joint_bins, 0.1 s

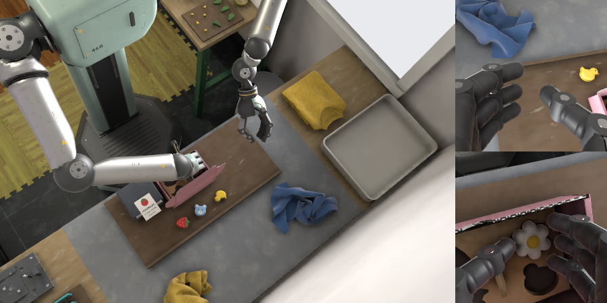R joints 75 13 -106 82 -57 3 75, 474 39 43, -19 28 -94, 15 96 25, 37, tips 0 -25 144, 23 24 146, 0 30 147, -23 22 145. L joints 108 68 -140 130 -14 -39 -162, 560 254 212, 70 -19 -69, -26 -97 0, 16, tips 0 18 145, 23 -16 147, 0 -16 146, -23 -17 147. Torso joints 817. Base. Camera 837 -249 1484, -21 29 -93, 60 79 11

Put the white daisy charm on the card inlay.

129 129 129 129 127 128 129 85 128 127 128 128 128 128 128 128 128 128 128 128 128 128 128 128 128 128 128 33 128 128 128 128 128 128 128 128 128 128 128 128 128 128 128 128
